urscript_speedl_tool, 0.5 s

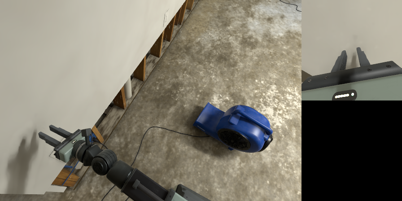R -349 634 207, -90 12 43, 43 44 79, 33. Camera 1585, 5 87 49, 100 -6 0

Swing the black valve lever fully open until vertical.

speedl(in_tool([-0.093, 0.045, 0.011, 0.00, 0.00, 0.00]), a=5)
rq_move(179)
